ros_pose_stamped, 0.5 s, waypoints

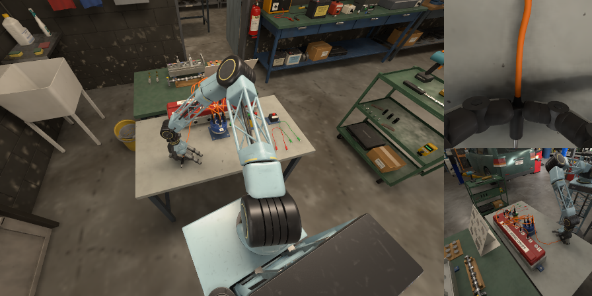R 663 122 12, -10 -7 -99, -49 -86 11, 7, tips 0 -17 156, 30 115 165, 0 14 159, -30 115 165. Base. Camera 6 170 973, 53 -27 -81, -45 -89 0
pose: {position: {x: 0.6627, y: 0.1225, z: 0.0118}, orientation: {x: 0.965, y: -0.257, z: -0.038, w: 0.046}}
gripper: {position: 0.0072}
thumb: {thumb_x: 0.0000, thumb_y: -0.0168, thumb_z: 0.1555}
index: {index_x: 0.0303, index_y: 0.1145, index_z: 0.1653}
middle: {middle_x: 0.0000, middle_y: 0.0137, middle_z: 0.1585}
ring: {ring_x: -0.0303, ring_y: 0.1147, ring_z: 0.1651}
base: {forward: 0.0000, left: 0.0000, turn_left: 0.000}

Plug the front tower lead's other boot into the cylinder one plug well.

pose: {position: {x: 0.7145, y: 0.1048, z: 0.1344}, orientation: {x: 0.953, y: -0.298, z: 0.003, w: 0.056}}
gripper: {position: 0.0000}
thumb: {thumb_x: 0.0000, thumb_y: -0.0001, thumb_z: 0.1464}
index: {index_x: 0.0303, index_y: 0.0999, index_z: 0.1744}
middle: {middle_x: 0.0000, middle_y: -0.0142, middle_z: 0.1396}
ring: {ring_x: -0.0303, ring_y: 0.0990, ring_z: 0.1742}
